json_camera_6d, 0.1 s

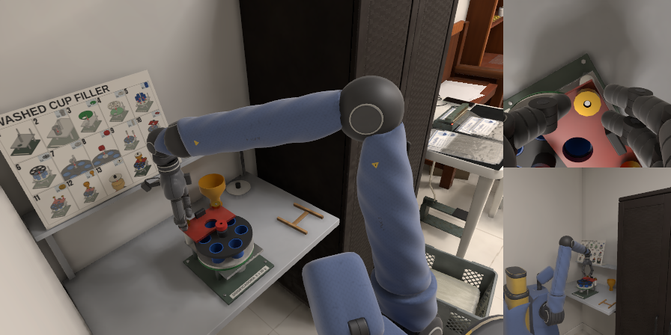R -206 154 1016, 10 83 54, -18 -52 84, 32, tips 0 -28 177, 15 26 178, -15 26 178. Base. Camera 838, -10 -84 -54
{"arm": {"position": [-0.206, 0.154, 1.016], "rotation": [-0.979, 0.181, -0.096, -0.178, -0.520, 0.835], "gripper": 0.032, "thumb": [0.000, -0.028, 0.177], "index": [0.015, 0.026, 0.178], "middle": [-0.015, 0.026, 0.178]}, "base": [0.000, 0.000, 0.000]}

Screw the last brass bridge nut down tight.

{"arm": {"position": [-0.203, 0.160, 1.019], "rotation": [-0.827, 0.374, -0.421, -0.553, -0.399, 0.732], "gripper": 0.032, "thumb": [0.000, -0.028, 0.176], "index": [0.015, 0.026, 0.178], "middle": [-0.015, 0.026, 0.178]}, "base": [0.000, 0.000, 0.000]}
